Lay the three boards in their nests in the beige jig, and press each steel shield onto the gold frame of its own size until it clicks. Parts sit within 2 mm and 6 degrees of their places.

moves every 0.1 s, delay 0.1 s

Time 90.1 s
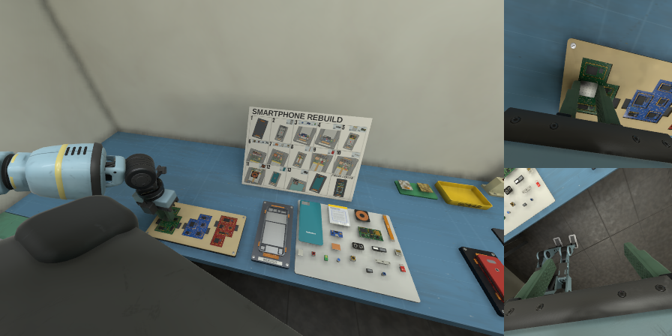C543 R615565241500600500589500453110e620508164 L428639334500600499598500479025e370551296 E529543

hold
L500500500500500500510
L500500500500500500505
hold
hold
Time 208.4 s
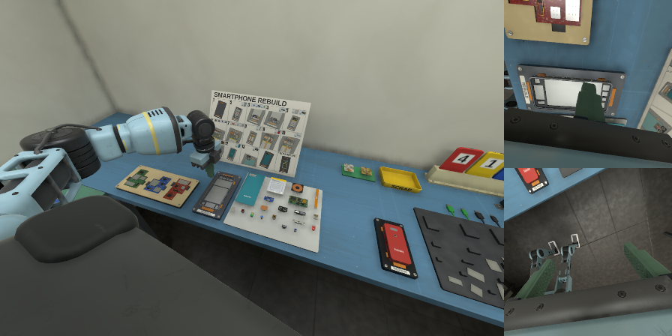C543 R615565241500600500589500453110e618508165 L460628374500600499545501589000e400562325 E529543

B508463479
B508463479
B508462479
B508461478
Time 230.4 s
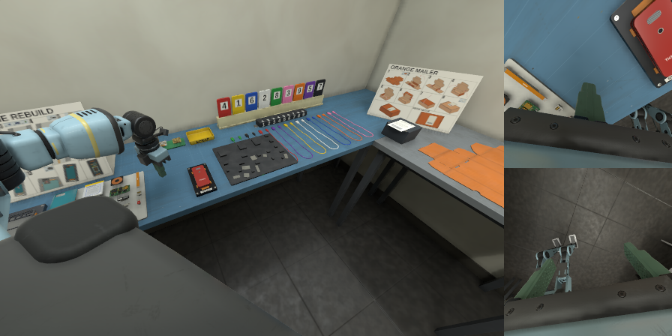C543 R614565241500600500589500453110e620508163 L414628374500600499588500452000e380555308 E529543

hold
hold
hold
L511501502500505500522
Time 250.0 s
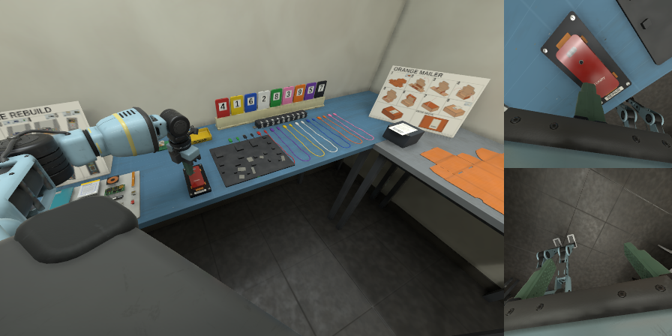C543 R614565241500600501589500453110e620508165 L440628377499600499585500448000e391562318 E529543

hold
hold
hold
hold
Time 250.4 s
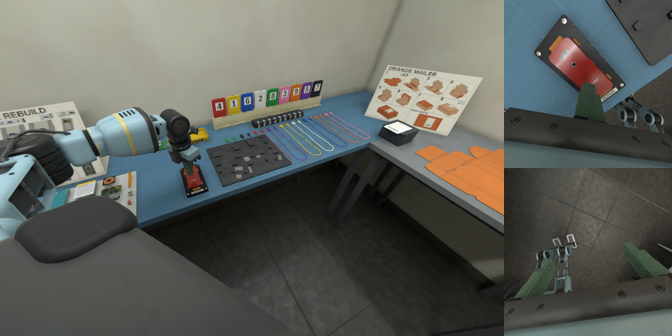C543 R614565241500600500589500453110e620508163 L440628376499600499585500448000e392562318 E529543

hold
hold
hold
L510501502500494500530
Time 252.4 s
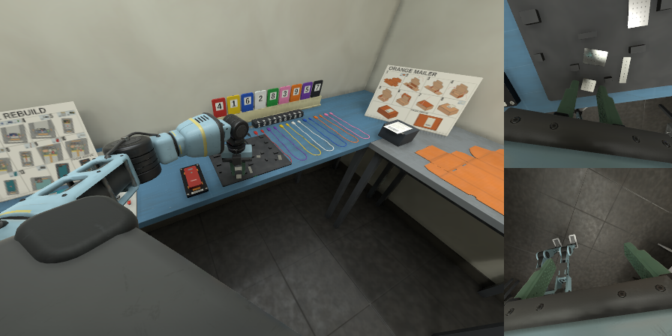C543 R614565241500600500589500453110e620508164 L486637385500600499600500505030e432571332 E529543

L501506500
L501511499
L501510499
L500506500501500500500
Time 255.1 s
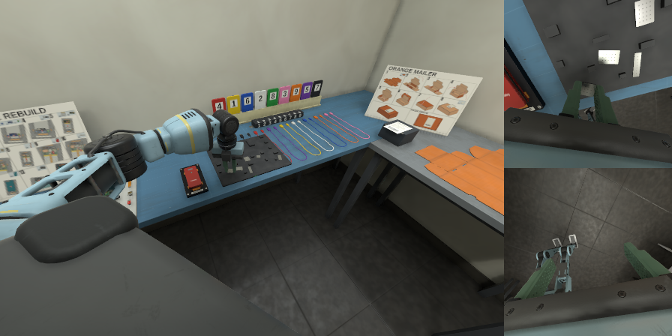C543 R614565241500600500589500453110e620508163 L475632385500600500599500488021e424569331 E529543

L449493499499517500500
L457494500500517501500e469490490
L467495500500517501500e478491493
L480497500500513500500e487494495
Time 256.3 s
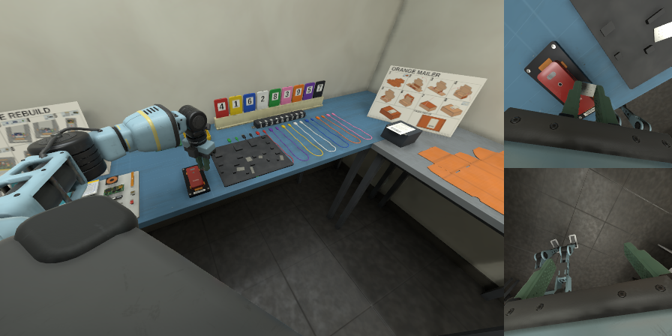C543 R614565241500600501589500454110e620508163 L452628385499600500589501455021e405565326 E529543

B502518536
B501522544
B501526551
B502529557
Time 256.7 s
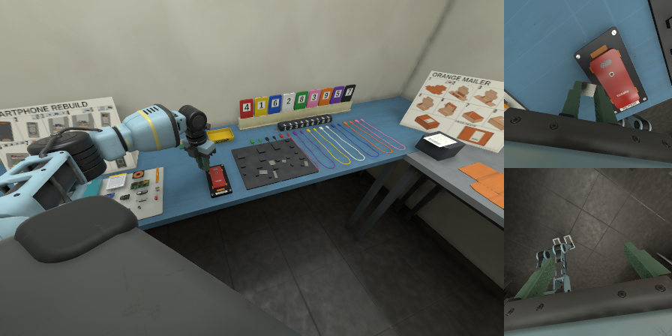C543 R614565241500600500589500454110e620508160 L452629385499600500589500455021e407565326 E529543

B502532563
B502534568
B501536571
B501538574
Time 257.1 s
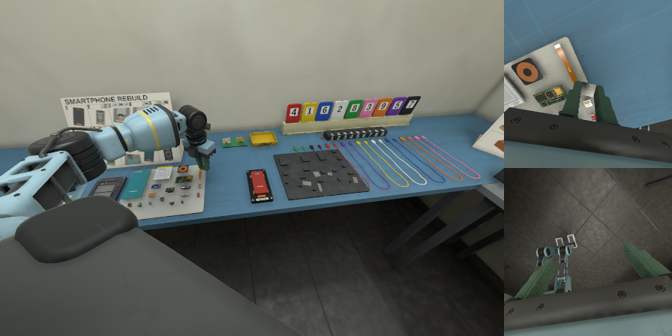C543 R614565241500600500589500453110e620508159 L452629385499600500589500455021e409565326 E529543

B502538575
B502538575
B501537573
B501536572
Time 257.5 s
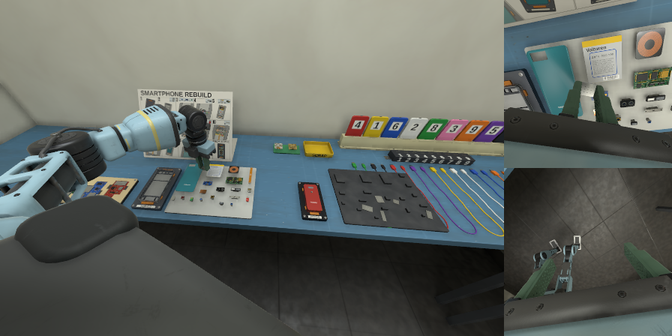C543 R615565241500600500589500453110e620508159 L452629385500600500589500455021e409565326 E529543

B502534568
B502532564
B502530558
B501526551
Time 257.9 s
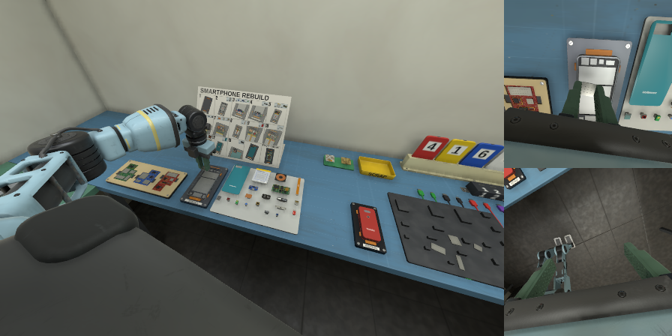C543 R615565241500600500588500453110e620508160 L452629385500600500589500455021e408565326 E529543

B501522544
B501518537
B502514528
B501510519
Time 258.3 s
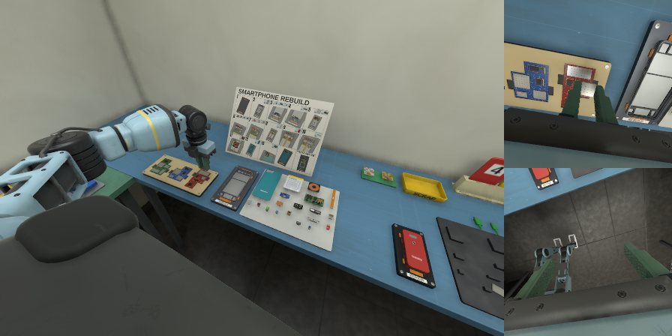C543 R615565241500600500588500453110e620508162 L452629385500600500589500455021e406565325 E529543

B501505509
hold
hold
hold
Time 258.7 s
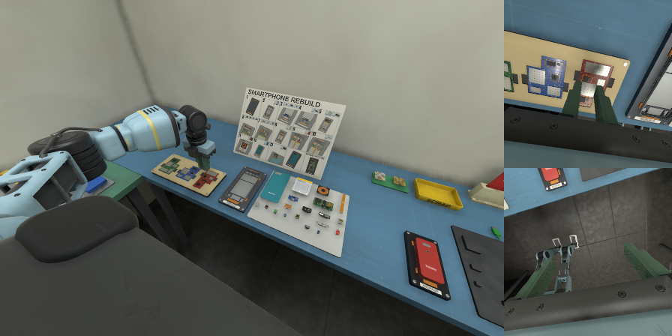C543 R615565241500600500588500453110e620508164 L452629385500600500589500455021e404565325 E529543

hold
hold
hold
hold
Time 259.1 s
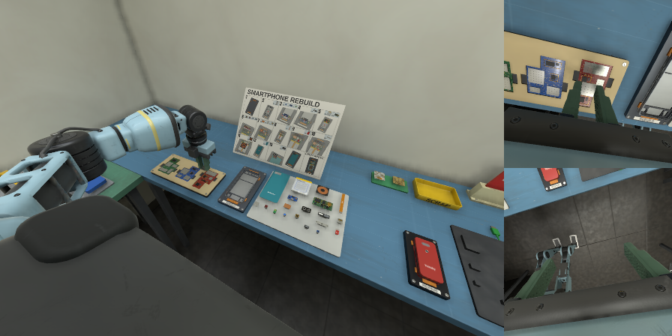C543 R615565241500600500589500453110e620508164 L452629385500600500589500455021e404565325 E529543

L500501500
L499507499
L498514499
L497519499
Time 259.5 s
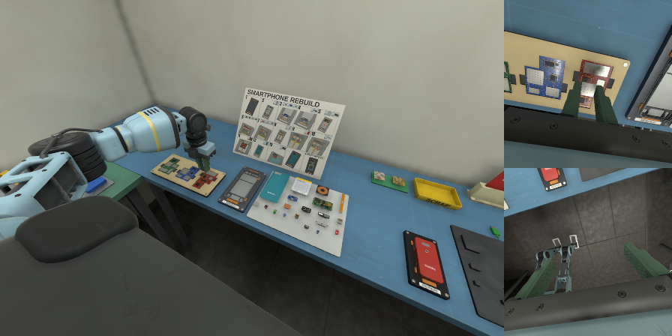C543 R615565241500600500589500453110e620508164 L452631385500600500589500455021e404565325 E529543

L497520498
L498515499
L499509499
hold
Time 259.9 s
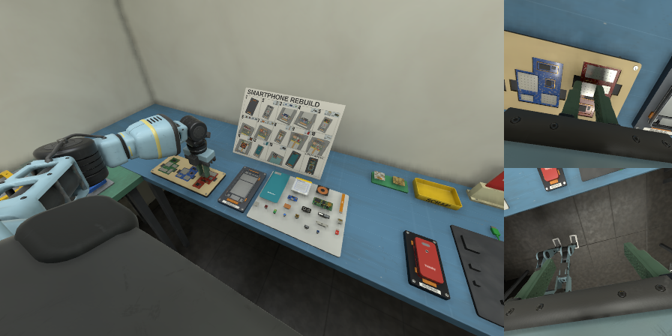C543 R615565241500600500589500453110e620508164 L450638384500600500589500455021e404568324 E529543

L500501500
hold
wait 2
L500502500500499500500
L500503500
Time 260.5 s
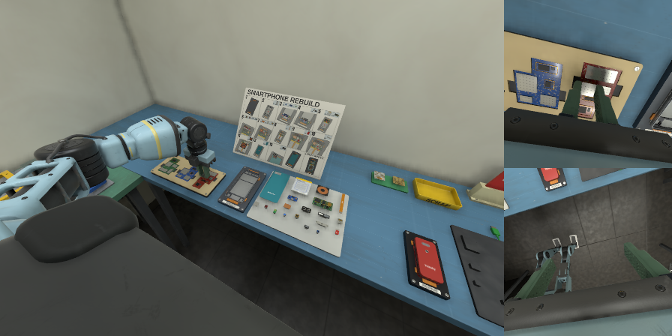C543 R615565241500600500589500453110e620508164 L450638384500600500590500455021e405568324 E529543

L500503500
hold
hold
hold
L500500500500500500510
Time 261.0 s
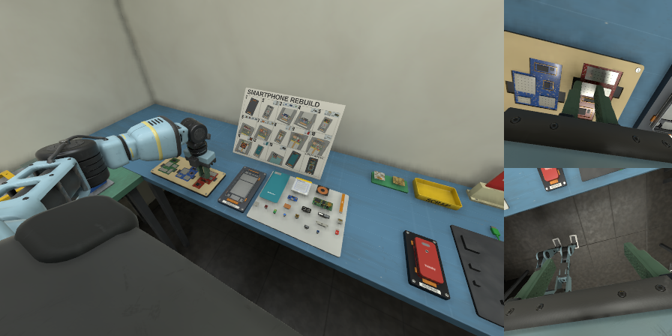C543 R615565241500600500589500453110e620508164 L450639384500600500590500456021e405569324 E529543

L500500500500500500504
hold
hold
L500499500
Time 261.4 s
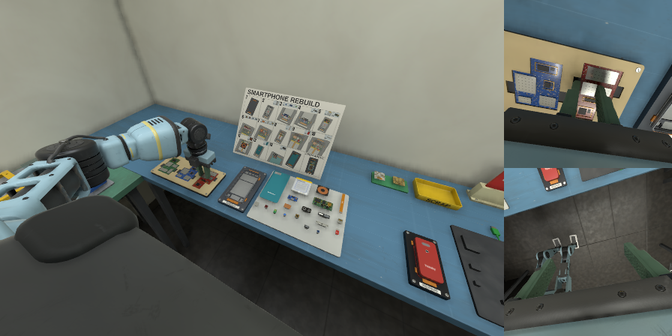C543 R615565241500600500589500453110e620508164 L450639384500600500590500456025e405569324 E529543

L500497500
L500495500
hold
hold
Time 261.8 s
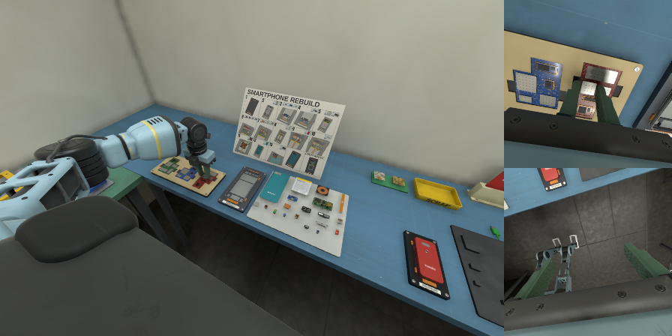C543 R615565241500600500589500453110e620508164 L450638384500600500590500456025e404568324 E529543

hold
L500500500500500500474
hold
hold
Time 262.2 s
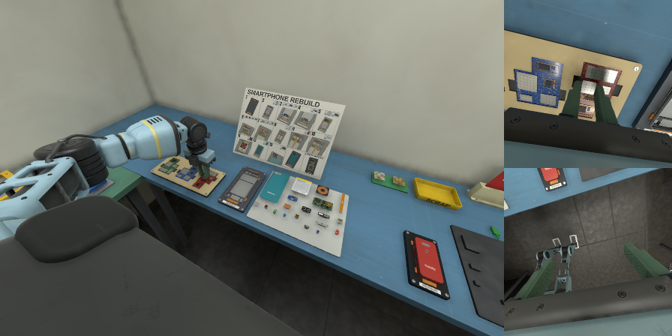C543 R615565241500600500589500453110e620508164 L450638384500600500590500456014e404568324 E529543

hold
hold
hold
L500502500
L500505500
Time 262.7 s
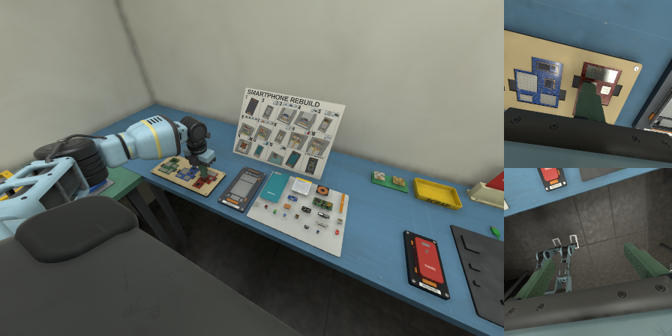C543 R615565241500600500589500453110e620508164 L450638384500600500590500456000e404568324 E529543

L501509499
L500513499
L500515499
hold
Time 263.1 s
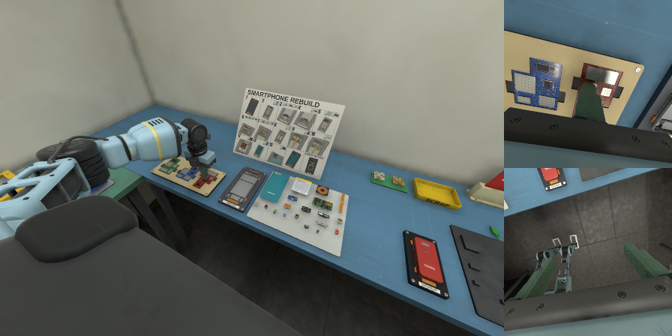C543 R615565241500600501589500453110e620508164 L451640385500600501590500456000e405569325 E529543

L500509499
L500498499
L501484501
L503467505
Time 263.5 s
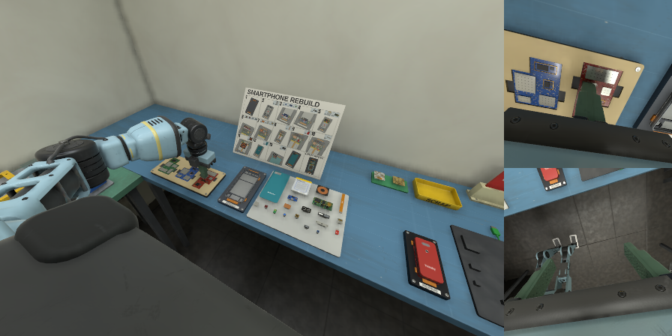C543 R614565241500600500589500453110e620508163 L450638384499600499590501456000e405569324 E529543

L503468504
L502484502
hold
hold
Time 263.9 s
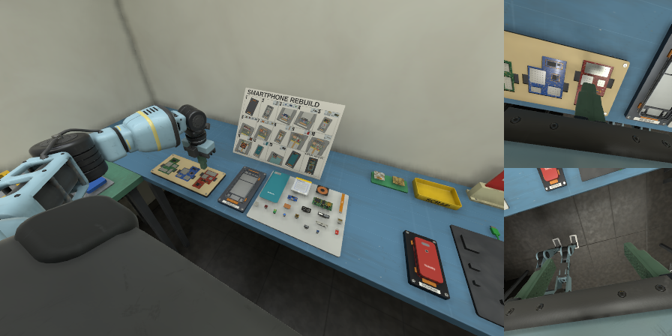C543 R615565241500600500589500453110e620508164 L451628385500600500590500456000e404565325 E529543

hold
B500499499
B500497496
B500493492
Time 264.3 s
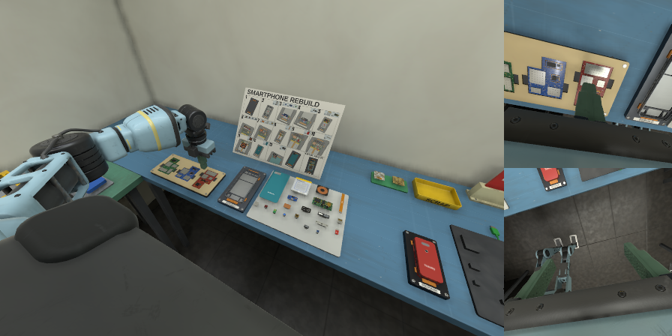C543 R615565241500600500589500453110e620508164 L452628385500600500590500456000e405565325 E529543

B500489487
B500485483
B500482478
B500479475
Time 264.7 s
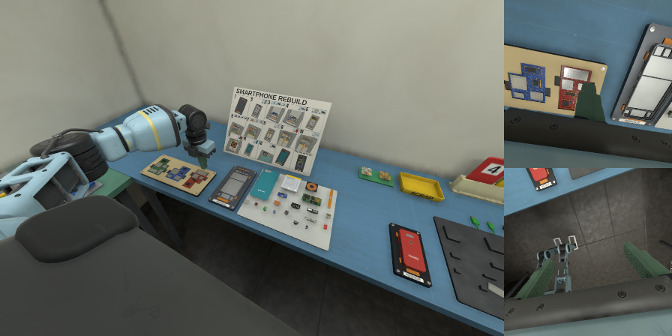C543 R615565241500600500588500453110e620508165 L452629385500600500590500456000e403565325 E529543

B500476471
B499473468
B499470464
B499468462
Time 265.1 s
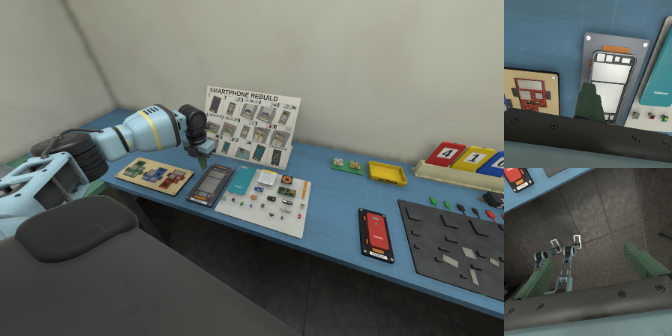C543 R615565241500600500588500453110e619508166 L452629385500600500590500456000e402565324 E529543

B499466459
B499465457
B499464456
B499462455
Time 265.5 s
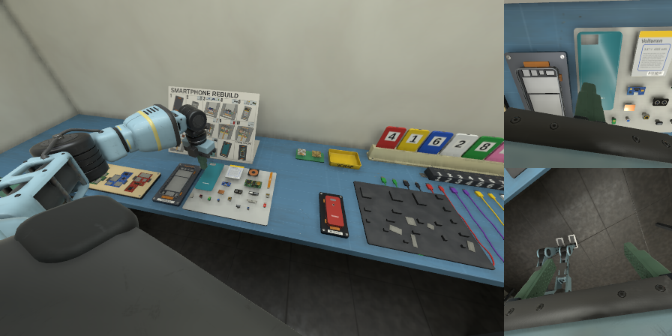C543 R615565241500600500589500453110e619508167 L451629385500600500590500456000e401565324 E529543

B499461454
B499461453
B499461453
B499462453
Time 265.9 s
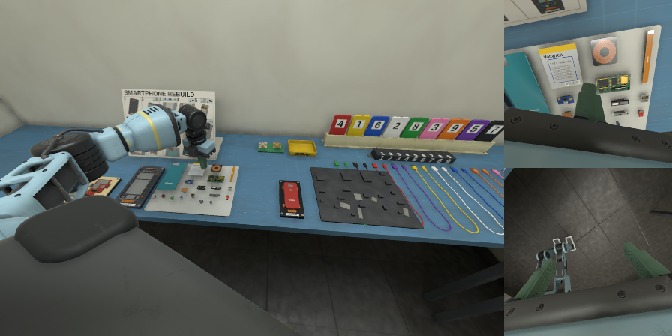C543 R614565241500600500589500453110e619508167 L451629385499600500590500456000e401565324 E529543

B499462454
B499463456
B499465458
B499467460
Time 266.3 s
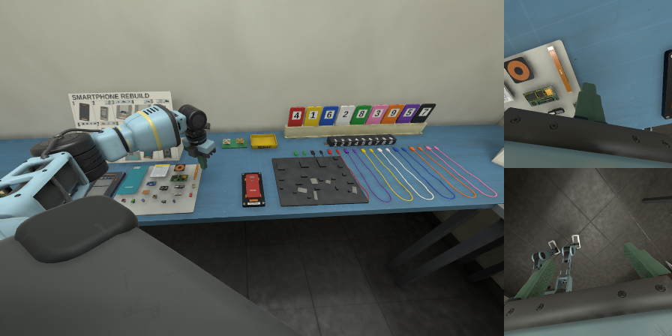C543 R614565241500600501589500453110e619508166 L451628385499600500590500456000e401565325 E529543

B499469462
B500471465
B500473468
B500476472
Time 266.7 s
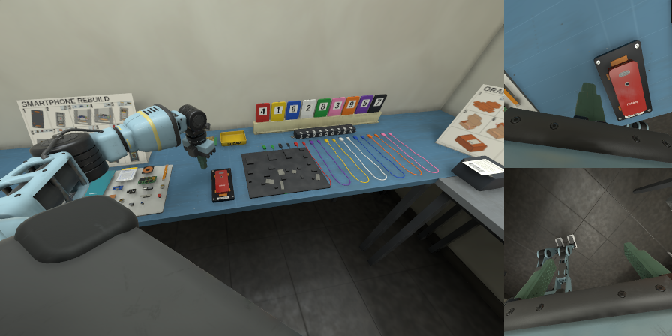C543 R615565241500600501589500453110e619508166 L451628386499600500590500456000e402566325 E529543

B500480476
B500483480
B500487484
B500490488
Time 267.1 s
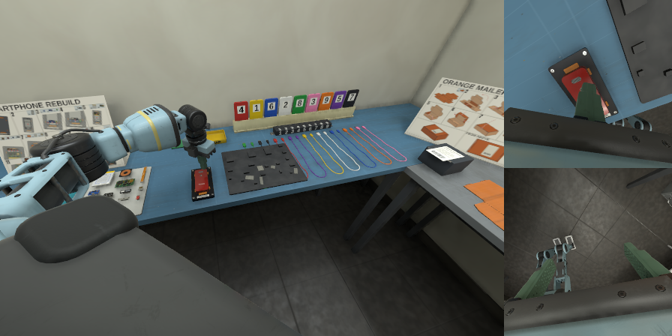C543 R615565241500600501589500453110e620508165 L451628385499600500590500456000e403565325 E529543

B500494492
hold
hold
hold
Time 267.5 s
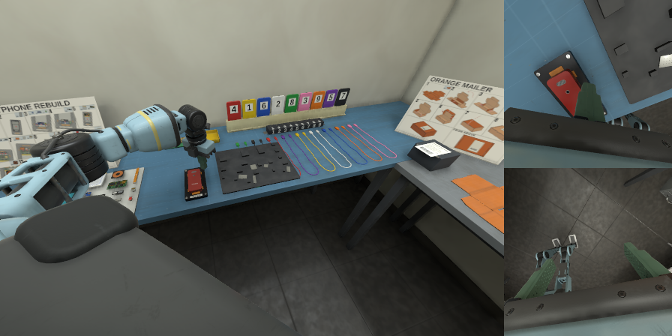C543 R614565241500600501589500453110e620508164 L451628386499600500590500456000e405566325 E529543

hold
hold
L512501500500494500540
L524503500500488500540
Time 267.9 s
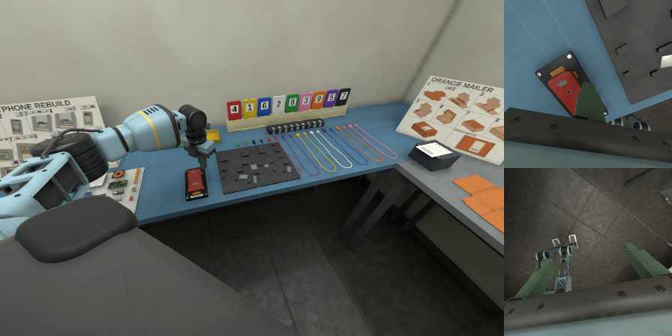C543 R615565241500600500589500453110e620508164 L452629386499600500590500457000e405565325 E529543

L539504499500486500536
L548505499500486500500
L554506499500486500500
L555506500500486500500
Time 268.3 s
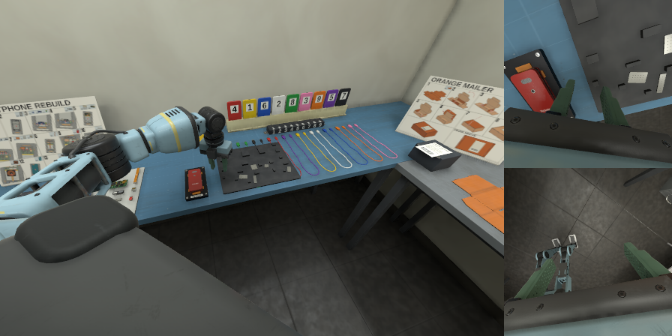C543 R615565241500600500589500453110e620508164 L469631385499600500597500477042e415568329 E529543

L550508500500486500500
L541512499500487500500
L524517499e524504501
L510519500501498500500
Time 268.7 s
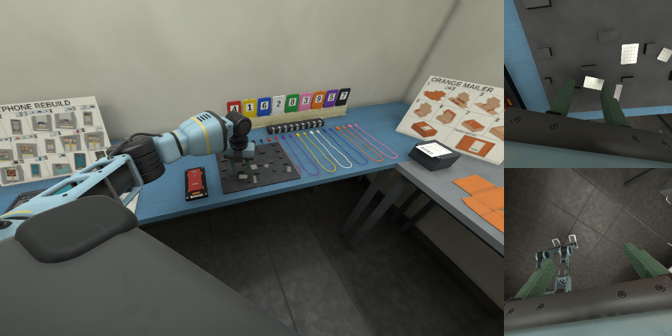C543 R614565241500600500589500453110e620508164 L489635385499600499600501496042e433572332 E529543

L502515501
L500511500
L501505500
hold
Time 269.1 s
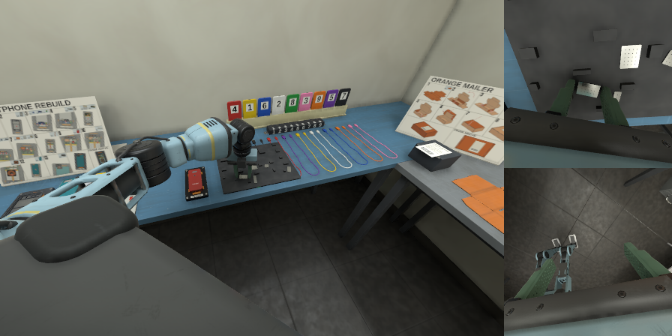C543 R615565241500600500589500453110e620508164 L490641385499600500600501496042e437574331 E529543

hold
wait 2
L500500500499500500488
hold
L499500500500500500500
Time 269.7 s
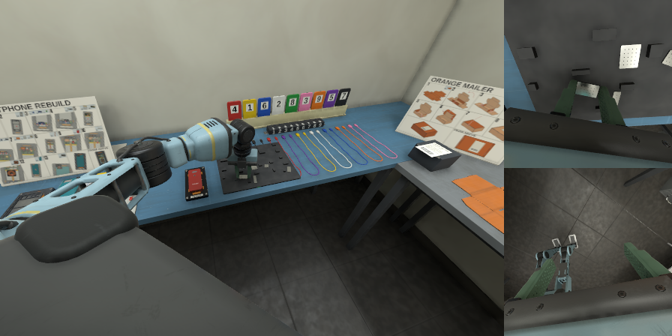C543 R615565241500600500589500453110e620508164 L491641385499600499600501496034e438574331 E529543

hold
L500497500
L501491500500500500496
L493484499500501500500
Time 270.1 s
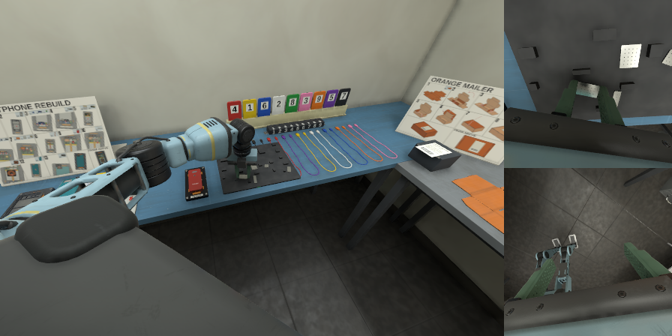C543 R615565241500600500589500453110e620508164 L491640385499600500600501496033e437574331 E529543

L481480497500504500500
L467483495500506500500
L456489492500507500500
L450495491500507500500
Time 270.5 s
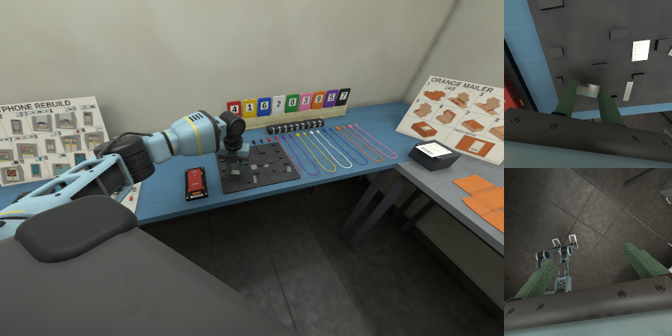C543 R615565241500600500589500453110e620508164 L480633384499600500599501490033e428571331 E529543

L449496492499507500500
L450497492499507500500
L450496491500507500500e459488485
L450496491500507500500
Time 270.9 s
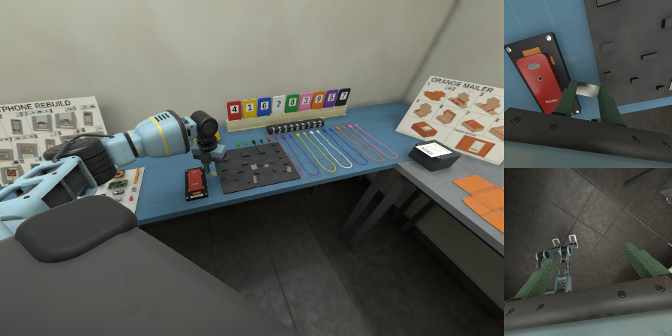C543 R615565241500600500589500453110e620508164 L459631380500600500598500479033e408569326 E529543

L449496492500507500500
L450497492499507500500
L452496492499507501500
L460497493500507501500
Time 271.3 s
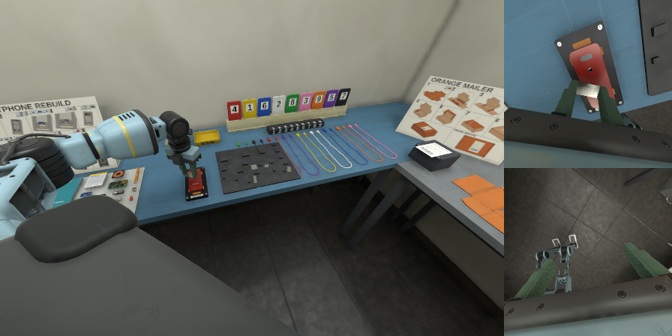C543 R615565241500600500589500453110e620508164 L437629376500600499595500469033e392563317 E529543

L469498494500507500500
L481499496500505500500
L492499499
hold
